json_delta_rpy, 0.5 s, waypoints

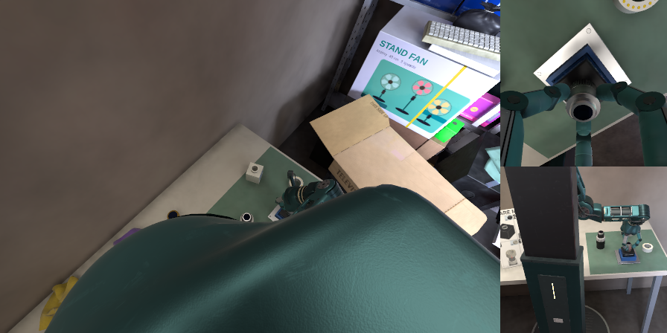R 187 -318 82, 1 0 -100, -84 -54 0, 35, tips 0 -27 152, 22 13 152, -22 13 152. Base. Camera 81 -40 915, 37 -28 -89, -61 -79 0

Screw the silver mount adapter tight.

{"arm": {"position": {"x": -1.0, "y": 0.1, "z": -0.7}, "rotation": {"roll": 0.3, "pitch": 0.5, "yaw": -48.2}, "grip": 0.12, "thumb": {"thumb_x": 0.0, "thumb_y": 14.4, "thumb_z": -6.3}, "index": {"index_x": -17.4, "index_y": -10.2, "index_z": -9.2}, "middle": {"middle_x": 18.5, "middle_y": -10.3, "middle_z": -9.2}}}
